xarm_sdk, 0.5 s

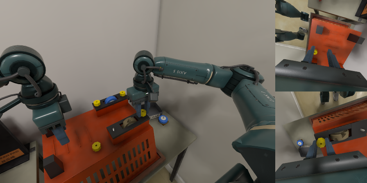R 415 -225 317, -1 0 -100, -6 100 0, 27. L 401 48 367, 0 0 -100, 99 13 0, 42. Base. Camera 108 -41 664, 73 -38 -57, -46 -89 0
right.set_servo_cartesian([415.0, -225.0, 316.9, -179.8, -0.6, -176.8])
right.set_gripper_position(207)
left.set_servo_cartesian([400.7, 48.2, 366.9, -179.8, 0.1, 97.6])
left.set_gripper_position(323)
base.move(0.0, 0.0, 0.0)

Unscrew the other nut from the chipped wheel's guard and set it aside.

right.set_servo_cartesian([414.5, -225.9, 316.8, -180.5, 0.0, -113.3])
right.set_gripper_position(184)
left.set_servo_cartesian([400.5, 47.6, 367.1, -179.8, 0.0, 97.6])
base.move(-0.2, -0.1, 0.0)
